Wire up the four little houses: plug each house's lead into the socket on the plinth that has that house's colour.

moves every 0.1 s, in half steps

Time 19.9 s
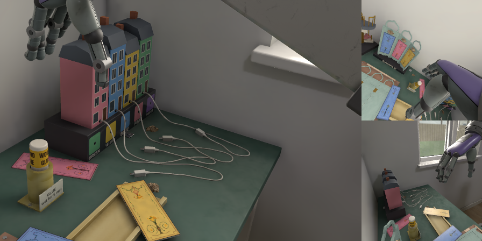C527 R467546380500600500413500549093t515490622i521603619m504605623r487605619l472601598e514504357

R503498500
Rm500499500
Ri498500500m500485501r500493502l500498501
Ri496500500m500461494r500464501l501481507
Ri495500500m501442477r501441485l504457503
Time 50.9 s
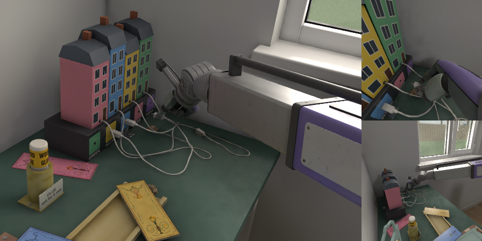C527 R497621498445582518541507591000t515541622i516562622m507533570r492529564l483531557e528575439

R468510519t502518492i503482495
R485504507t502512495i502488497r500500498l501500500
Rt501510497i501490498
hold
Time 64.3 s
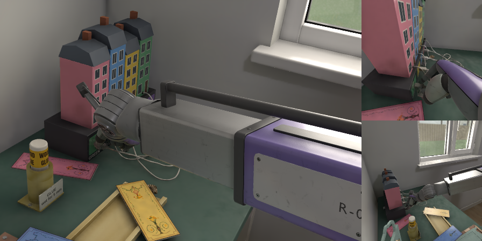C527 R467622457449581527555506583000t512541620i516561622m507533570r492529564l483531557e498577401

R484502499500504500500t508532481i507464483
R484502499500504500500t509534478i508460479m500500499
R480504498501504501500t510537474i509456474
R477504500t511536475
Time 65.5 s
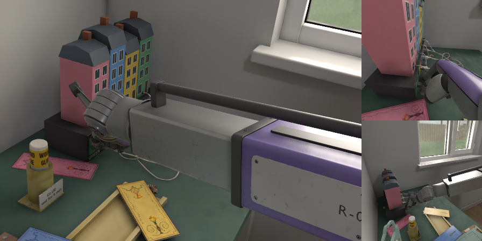C527 R465622457450581530558506581000t508546617i515565623m507533570r492529564l483531557e494577401

R501500501t510518490i506466487
R501500501500498500500t509517492i505470490
R503498500t508516493i504473491
Rt507515493i503475492
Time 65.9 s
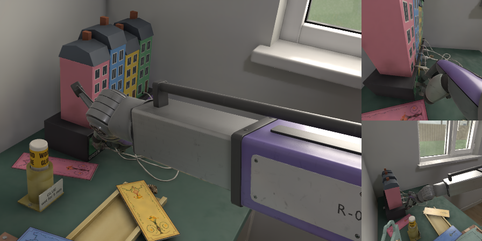C527 R465622457450581529558506581000t510543619i517563623m507533570r492529564l483531557e495577401

R501498499i502477493
Rt507515493i503479494
hold
Ri503481494
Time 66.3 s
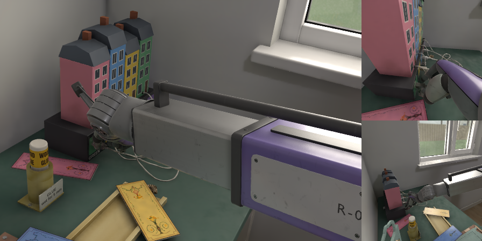C527 R466622457450581529558506581000t510542619i518562622m507533570r492529564l483531557e495577401

hold
Ri501482494
Rt506516493
R501498501t503508497i501491498r500500499
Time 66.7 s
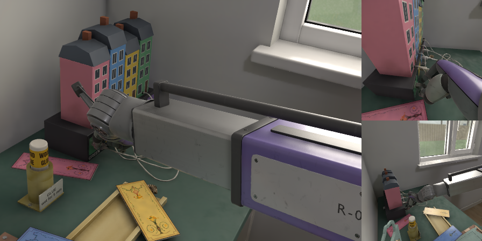C527 R466622457450581529557506582000t510542619i516562622m507533570r492529564l483531557e495577401

R503498503t501500500i501500500r500500501l501500500
R504498504t501500500i500501500r499500500l499500500
Rt501500500i500501500r500500499l499500500
R508490500t501500500i500501500r500500499l501500500
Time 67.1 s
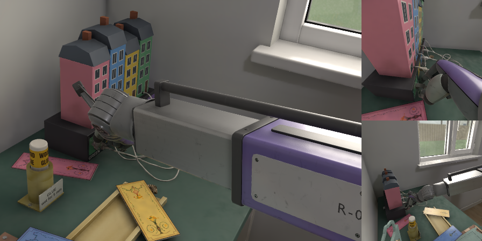C527 R466622457449581529557506582000t509539620i516563622m507533570r492529564l482531557e496577401

R515480495t501500499i500502500l501500500
R528464491t501495500i499505501m500500501r500500501l501500501
R541450484500496500500t503487501i499508501m500500503r499501506l500499505
R555442475500492500500t504484502i499510500m499502511l500500509
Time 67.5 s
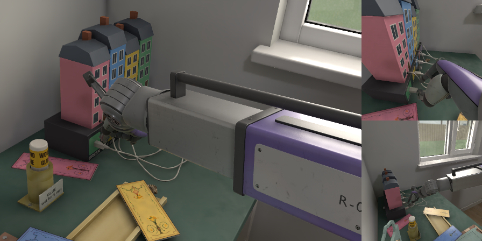C527 R472614455449581528556506583004t511532620i515569623m507533572r492529568l483530559e501571399

R567440470500484500500t504486502i500509500m500501507l500500506
R576442470497480500500i500505500m499503511r500502507l500501504
R573444470497480500500t502495501i500501500m500502507r500502507l500502507
R563454475499484499500t501498500m500502507r500500505
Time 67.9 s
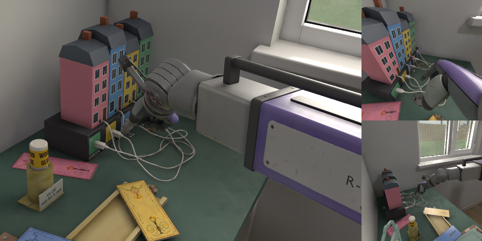C527 R486603449446582521545507589019t515521622i515575623m506535583r492531576l482531567e518561394

R545466482500488500500m500501503r500501503l500501506
R527480490500492500500m500501502l500501502
R513490496l500500502
Rm500500501
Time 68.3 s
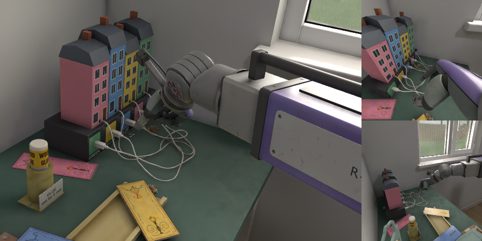C527 R491600447445582518541507591020t515521622i515575623m507536586r492532578l482532571e526557392

Rl500500501
hold
R499500501t500501500i500493499
R495510514t500505500i500490499
R488520530t500508500
R478536551t500504500i500498500
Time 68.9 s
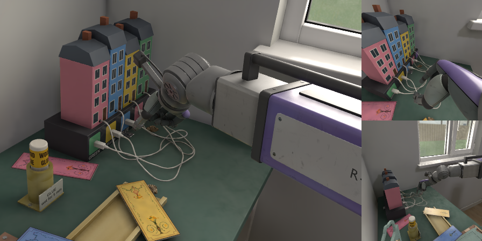C527 R489602451445582518541507591010t515526622i515566622m507536586r492532578l482532571e524558394

R469548567t500504500i500499500
R463556578t500503500
R465554577t500504500
R467554563i500499500
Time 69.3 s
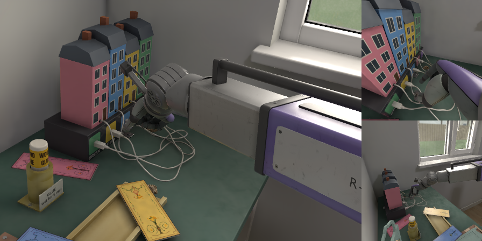C527 R482614466445582518541507591006t515529622i515566622m507536586r492532578l482532571e517568409

R471550547
R476542527t500503499
R480530515t501516495i502487497m500499497r500499497l501500498
R482518507t500500501i500501500m500501500r500500499l500501500
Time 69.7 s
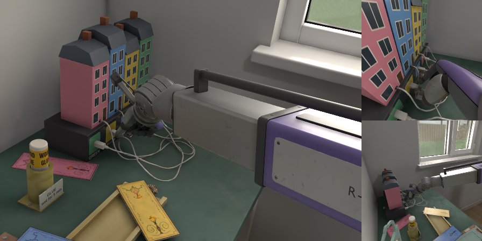C527 R477622471445582518541507591000t515537620i516560622m507536585r492531577l482532570e511575416

R482508507t501505499i501496499m499500500r500499499l501500500
Rt501503499i500497500m500499498r500499497l501500498
R494500503t501507497i501493499m500498496r500499496l501499496
Rt501507497i501493498r500499496
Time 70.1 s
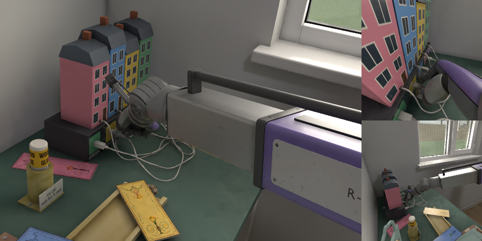C527 R475623472446582518541507591000t515536620i516560622m506535583r492531575l482532567e509577417

Rt502512497i502489497m500498496r500499496l501499496
Rt502512497i502488497m500499496r500499496l501500496
Rt502514496i502486496m500499496r500499496
Rt502515495i502485496r500500496
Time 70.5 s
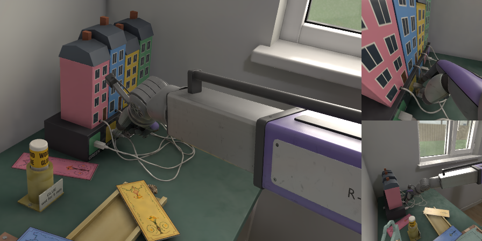C527 R475623472445582518541507591000t515538621i516560622m506533578r492529571l483531562e509577417

R497500500500504500500t502517493i503483494l501500500
R494500500500510500500t502519493i503481494r500500499l500500501
R489502500500516500500t503520492i503480493
R486502500500516500500t504521491i504479492
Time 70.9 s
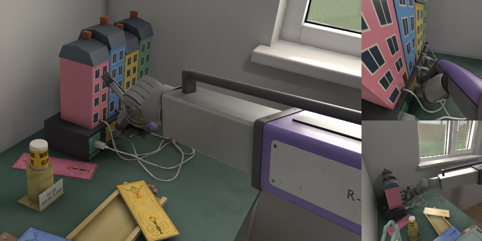C527 R474623472447582522548507587000t513538621i516560622m506533578r492530570l483531562e506577417

R483502500500516500500t505522491i504478492
R479504502500516500500t505523490i504476491r500500499
R477504503500514500500t506523489i505475490m500500499r500500498
R476506505t507524489i505473490l501500500
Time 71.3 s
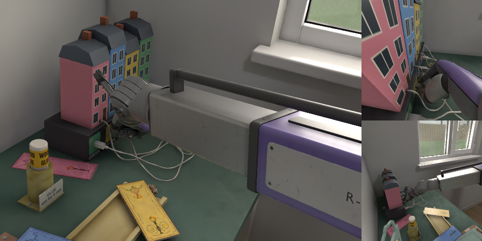C527 R472622472450582528557507582000t509541620i516561622m506534577r492530570l483531562e501577416

R479506505t508524489i504472489
Rt510524488i506470488
hold
Rt511526487i506468486m501499499r499500497l501500500
hold
R485508505t511527486i507466485m501499498l501500499
R489506503t511528485i507465484m500499497r500500496l501500499
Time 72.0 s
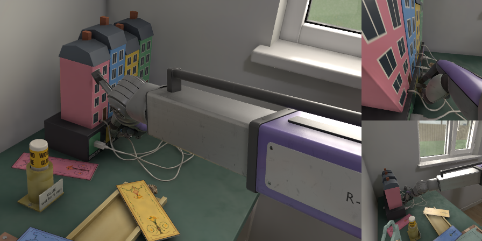C527 R472622472450582528557507582000t508542619i516561622m507534576r492529568l483531561e499577416

R496504501t511527485i507466484m500499496l501500498
R499502501t511525488i506469487m500499496r500500496l501500498
R501500501t510523489i505471488m500499496r500500496l501500498
R503500500t509521490i505473490
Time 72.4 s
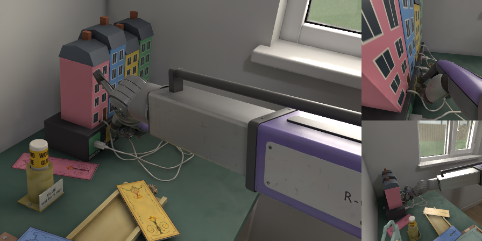C527 R473622472450582528557507582000t509541620i517560622m507533571r492529565l483531558e500576415

R503500500t509521490i504475490
R503498500t508520491i504475491
R504498499i504476491m500500499
hold
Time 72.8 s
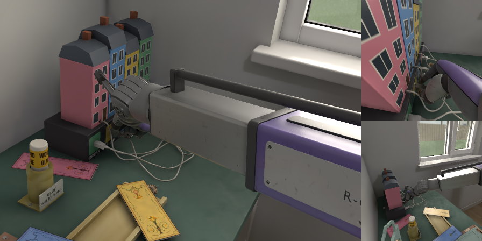C527 R473622472450582527557507582000t510540621i516560622m507533570r492529564l483531557e501576415

Ri504477492
Rt508520491
Ri504478492
Ri503478492
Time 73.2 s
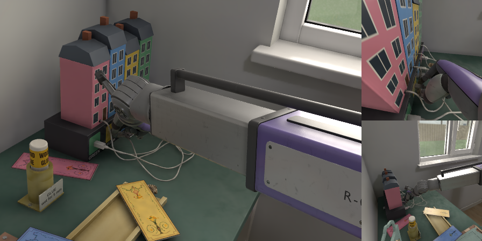C527 R473622472450582527557507582000t510539621i517559622m507533570r492529564l483531557e501576415

hold
hold
R504498501t507521491i503479492
Rt507512495i502487496m500500504r499500502l500500502
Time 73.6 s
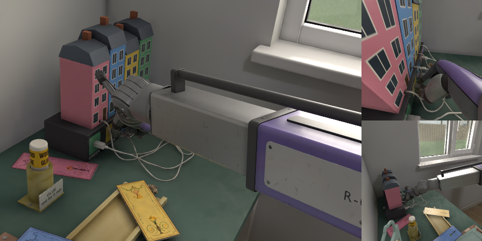C527 R474622473450582527557507582000t511539621i521558622m507533570r492529564l483531557e502576415

R503496503t505494500i497503500m500501511r499501506l500501509
R503494503t504482501i495514501m500503511r499500509
R513484498t504481501i497517501m499504513r499502510l500502511
R521472493t503483501i498515501r500502507l500501507
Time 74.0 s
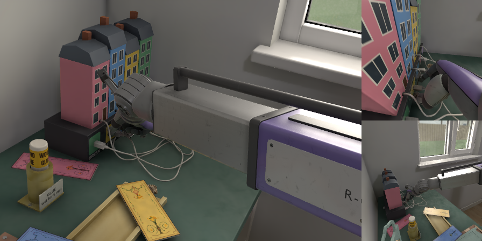C527 R475620473450582527557507582016t515523622i517572623m506536584r491530575l482532567e503575416

R534456485501498501500t501493500i498507500r500501503
R548446479500496500500t500499500i499501500r500500502
R565438473500490500500l500501502
R573440470500484500500
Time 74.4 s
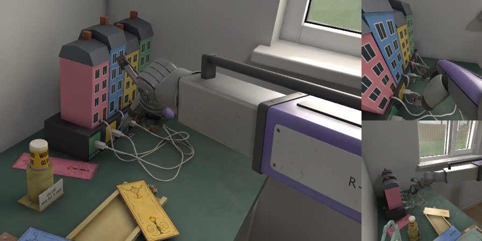C527 R485610468448582525553507585021t515520622i515575623m506537587r491531578l482532570e512567411

R574442469501482501500
R569450472500482500500
R555460478500486500500r500500499
R536474485500490500500
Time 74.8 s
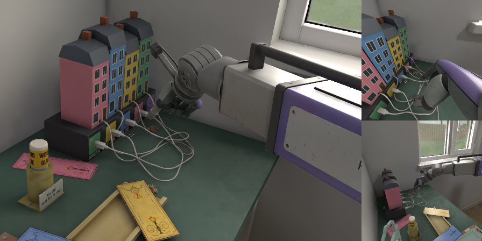C527 R498601463446582519543507590021t515520622i515575623m506537587r491531579l482533571e528558406

R520486491
hold
hold
hold
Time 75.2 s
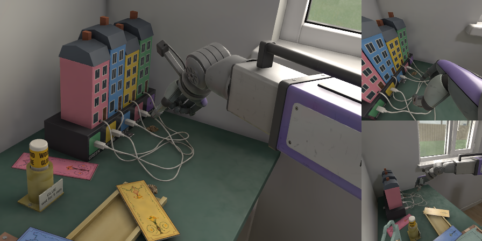C527 R499600462445582519542507591021t515520622i515575623m506537587r491531579l482533571e531557405

R500498500
hold
R500498500
hold
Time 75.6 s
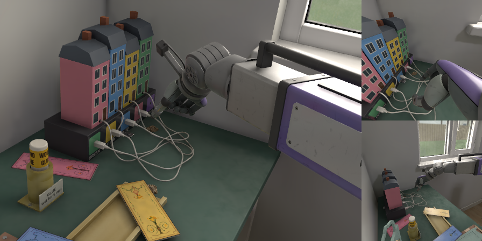C527 R499600462446582519542507591021t515520622i515575623m506537587r491531579l482533571e531557405

hold
hold
hold
hold
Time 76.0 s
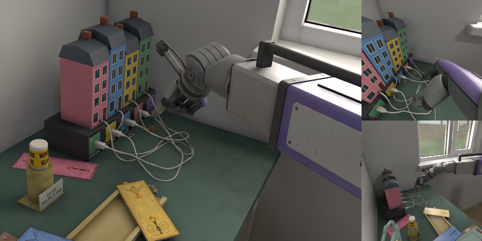C527 R499600462446582519542507591021t515520622i515575623m506537587r491531579l482533571e531557405

done
